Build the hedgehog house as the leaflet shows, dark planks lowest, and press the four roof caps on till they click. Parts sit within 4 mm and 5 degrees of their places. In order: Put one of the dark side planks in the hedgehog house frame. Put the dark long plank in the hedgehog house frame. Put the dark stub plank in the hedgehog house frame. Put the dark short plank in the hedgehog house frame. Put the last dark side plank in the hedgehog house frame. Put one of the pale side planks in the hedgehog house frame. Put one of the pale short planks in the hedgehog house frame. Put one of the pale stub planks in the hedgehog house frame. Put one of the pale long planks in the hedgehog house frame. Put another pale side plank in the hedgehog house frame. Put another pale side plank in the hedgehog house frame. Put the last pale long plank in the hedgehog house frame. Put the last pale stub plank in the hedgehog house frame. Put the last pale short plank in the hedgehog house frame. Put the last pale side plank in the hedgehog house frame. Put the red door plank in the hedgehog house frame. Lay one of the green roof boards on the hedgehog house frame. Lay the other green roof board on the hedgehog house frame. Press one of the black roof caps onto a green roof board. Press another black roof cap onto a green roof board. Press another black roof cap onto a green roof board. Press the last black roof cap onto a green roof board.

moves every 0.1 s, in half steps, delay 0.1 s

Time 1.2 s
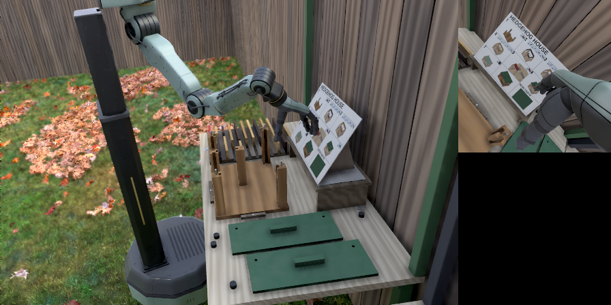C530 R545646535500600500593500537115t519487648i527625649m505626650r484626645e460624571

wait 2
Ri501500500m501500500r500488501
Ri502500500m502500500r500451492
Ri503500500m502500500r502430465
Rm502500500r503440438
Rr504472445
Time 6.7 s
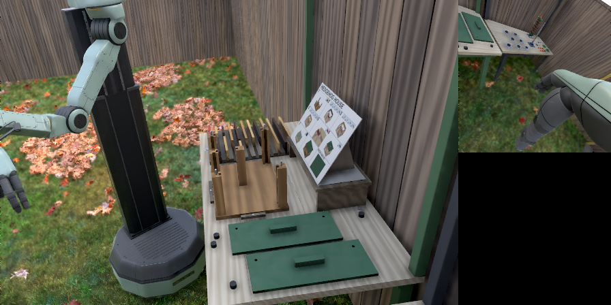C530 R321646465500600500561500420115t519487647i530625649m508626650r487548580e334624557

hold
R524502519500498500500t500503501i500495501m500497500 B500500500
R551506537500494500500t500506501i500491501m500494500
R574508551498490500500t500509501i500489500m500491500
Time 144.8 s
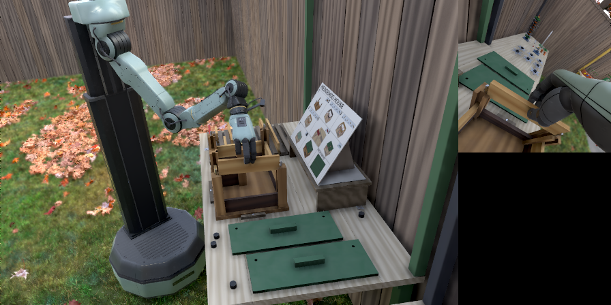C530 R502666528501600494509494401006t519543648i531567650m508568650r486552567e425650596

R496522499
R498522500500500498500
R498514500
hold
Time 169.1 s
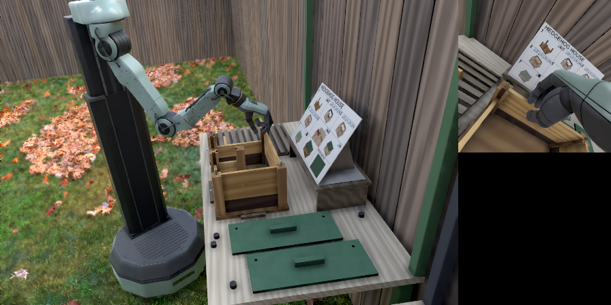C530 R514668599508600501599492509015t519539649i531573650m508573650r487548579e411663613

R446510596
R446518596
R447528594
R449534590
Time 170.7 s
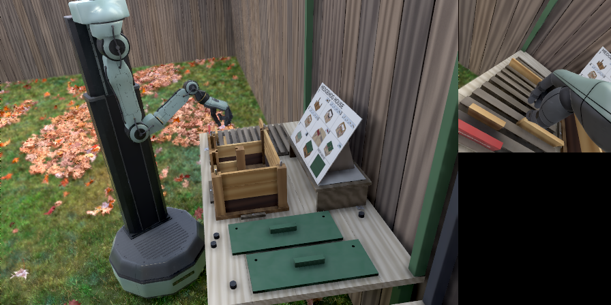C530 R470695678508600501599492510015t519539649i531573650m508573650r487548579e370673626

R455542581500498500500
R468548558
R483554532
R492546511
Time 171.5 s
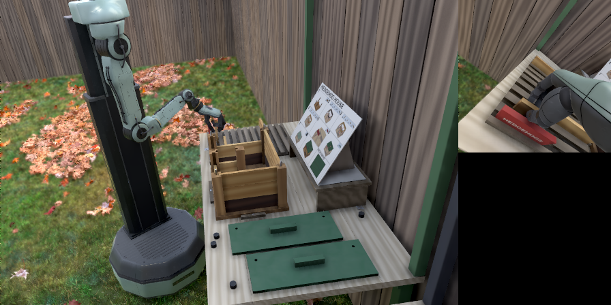C530 R459712697507600500599493511015t519539649i531573650m508573650r487548579e369673626

hold
hold
R500500500t500504500i499495500m500496500
R500502500t500506500i499494500m500495500
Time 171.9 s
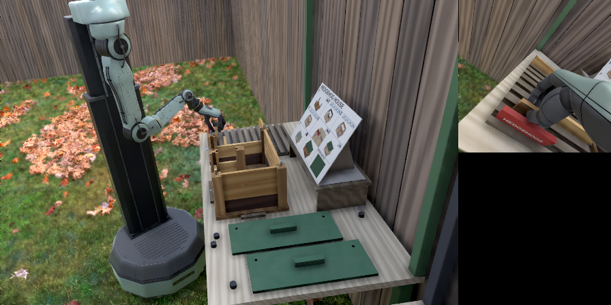C530 R459712697507600501599493511015t519539649i531573650m508573650r487548579e369673626

Ri500493500m500495500
Rt500502499i500498499m500499499
Rt501512496i499494497m499495497r500500499
Rt503524491i498489495m499490495r500500496
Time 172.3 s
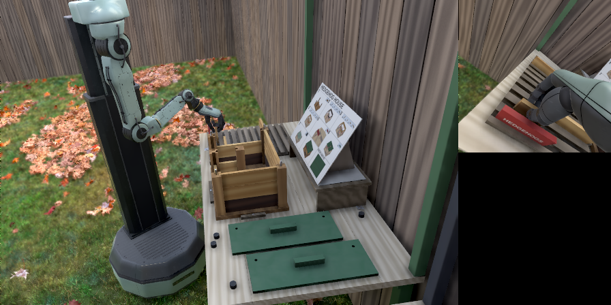C530 R459712697507600501599493511009t519541649i531569650m508570650r487548579e369673626

Rt504531487i497485494m499486493
Rr500500496
Rr500500497
R500492500i497485494r500500497e500494500
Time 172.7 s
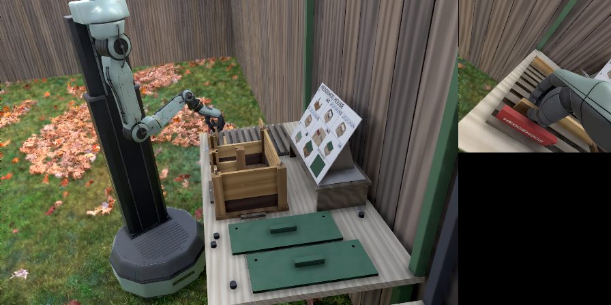C530 R459712697507600501599493511006t520544648i531569650m509569649r487548575e369673626

R500480500r500501497e500480500
R500466500e500466500
R500456500r500501497e502460502
R500448500e502460502
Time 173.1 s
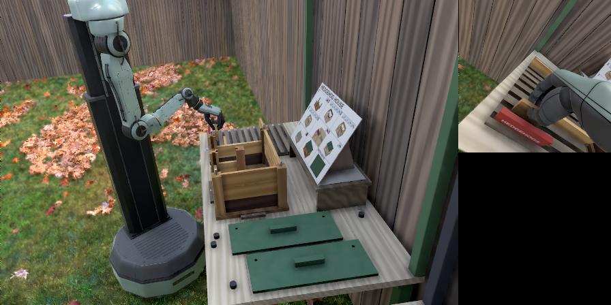C530 R459707697507600501599493511006t520544648i531569650m509569649r487549571e369667626

R500452500r500501497e502460502
R500460500e500460500
R500460500e500460500
R500460500r500501499e500460500
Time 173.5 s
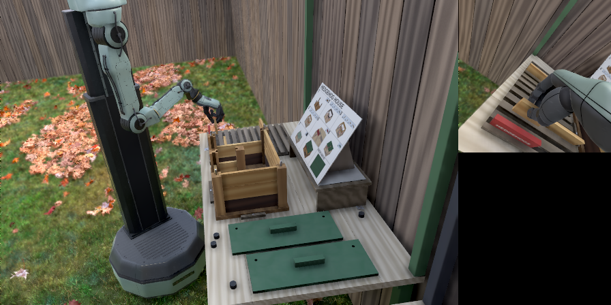C530 R459696697507600501599493511006t520544648i531569650m509569649r487550568e369658626

R500462500e500460500
R500464500e500460500
R500460500e500460500
R500460500e500460500
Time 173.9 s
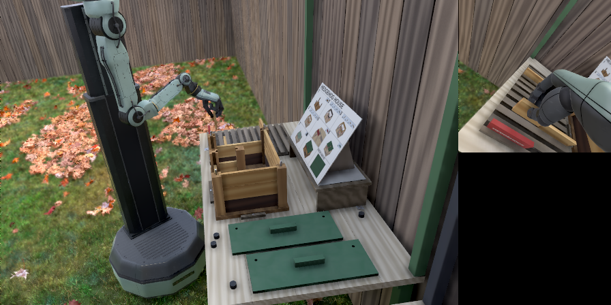C530 R459689697507600501599493511006t520544648i531569650m509569649r487551567e369651626

R500460500e500460500
R500466500e500460500
R500476500e498464498
R498490500e498480498
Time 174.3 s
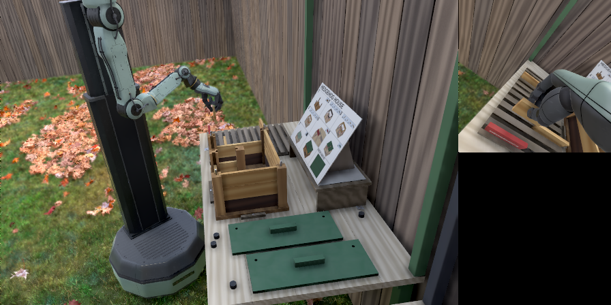C530 R459680697507600501599493511006t520544648i531569650m509569649r487551567e369642626

hold
hold
hold
hold
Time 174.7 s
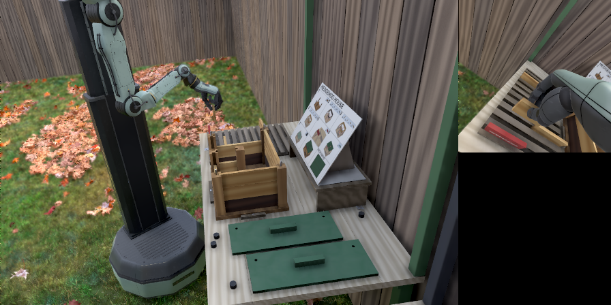C530 R459679697507600501599493511006t520544648i531569650m509569649r487551567e369639625

R505490478500508500500
R510482455500516500500
R514476431498524500500
R516470411498532502500
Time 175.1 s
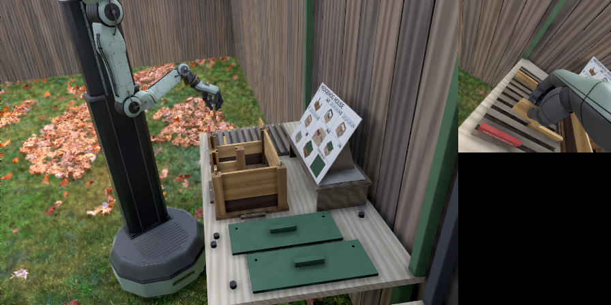C530 R461676690507600500600493503006t520544648i531569650m509569649r487551567e368639625

R517466403498536502500
R520466400496538499500
R522466400496538499500
R520466400496538501500
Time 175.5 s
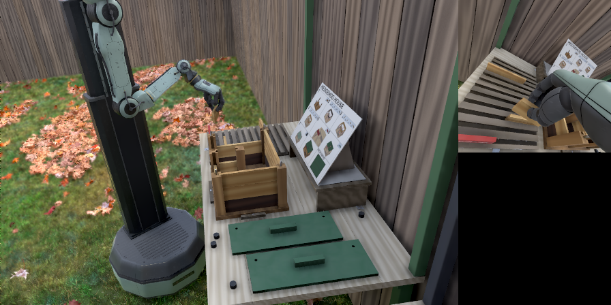C530 R465668666506600497596493472006t520544648i531569650m509569649r487551567e366639623

R520464398496538501500
R522464398496538501500
R522464398496538501500
R522464400496538499500
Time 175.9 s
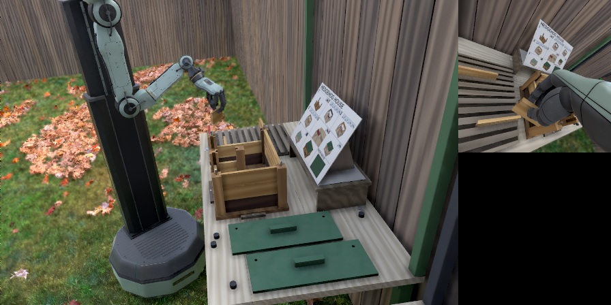C530 R469661646504600495586494449006t520544648i531569650m509569649r487551567e367639624

R522468400496538501500
R522472398496538501500
R522482396496538501500
R522492396496538501500
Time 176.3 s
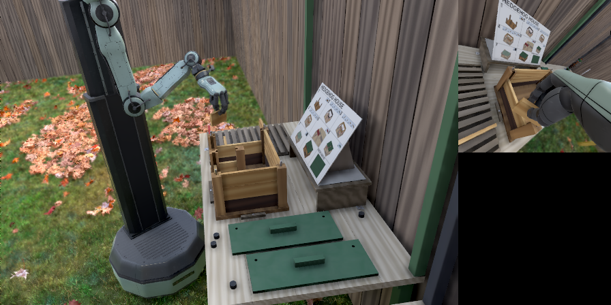C530 R474655620501600493565494424006t520544648i531569650m509569649r487551567e377639627

R520498396496538501500
R522500396496538501500
R522500396496538501500
R522500398495538503500
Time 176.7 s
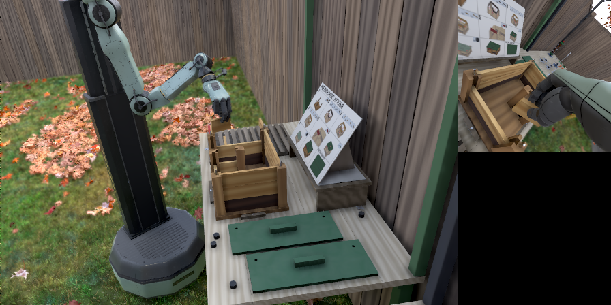C530 R478654600497600492544494410006t520544648i531569650m509569649r487551567e384638626

R522502400498538502500
R521500404498536502500
R517500424498528502500
R512500445498520502500
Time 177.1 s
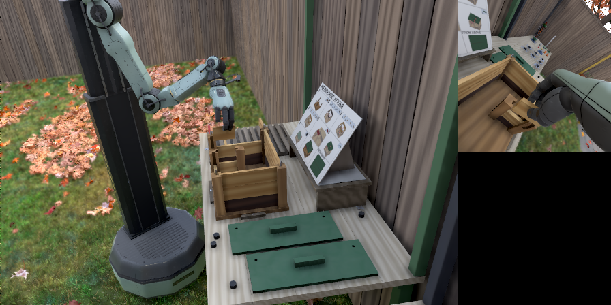C530 R482655578493599493518494402006t520544648i531569650m509569649r487551567e397635622

R506500471
R501498492
hold
R500498500498502500500
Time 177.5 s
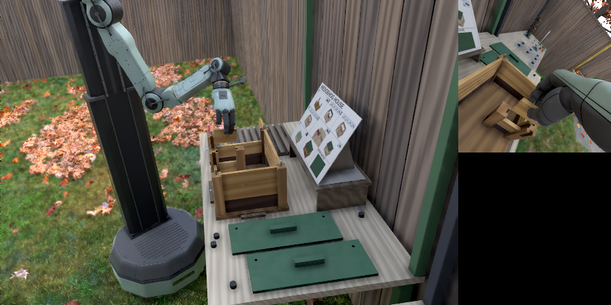C530 R483655573492599492512493401006t520544648i531569650m509569649r487551567e402633619

hold
hold
R502516500
R502532500
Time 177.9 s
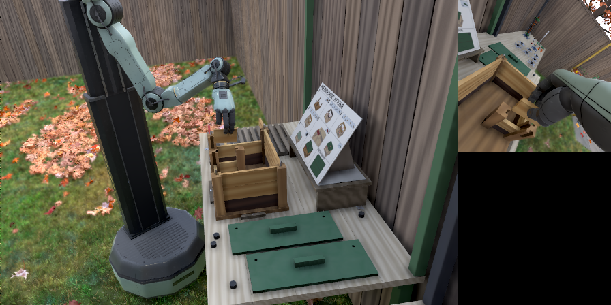C530 R483656573492599492511493401006t520544648i531569650m509569649r487551567e402633619

R500532500
R500526500
R500520498500498498500
R500518500
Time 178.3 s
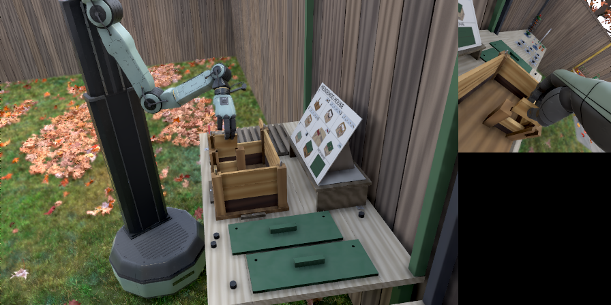C530 R484662573492599492511493401006t520544648i531569650m509569649r487551567e400634620

R502514500
R506510501
R502506500501500494500
R496506499501500490500
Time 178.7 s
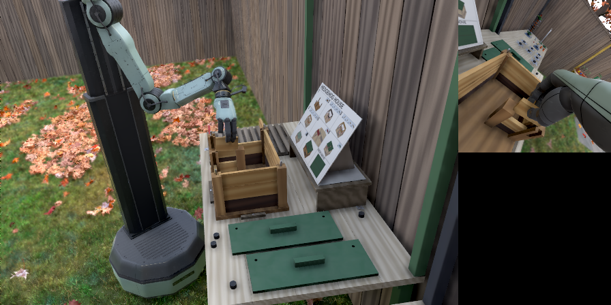C530 R484665573494600492511493401006t519544648i531569650m509569649r487551567e398634620

R492508499502500488500
R492512499501500490500
R496522499501500494500
R498526500
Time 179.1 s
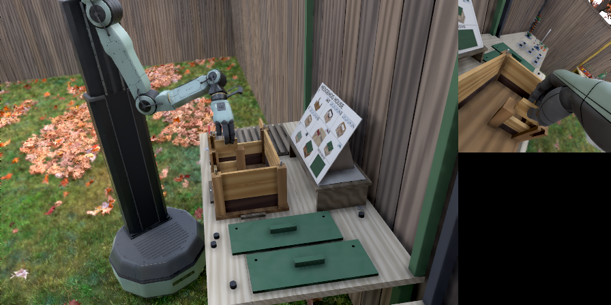C530 R483668573501600493511493401006t520544648i531569650m509569649r487551567e393636620

R498518500
hold
hold
hold
R500520502
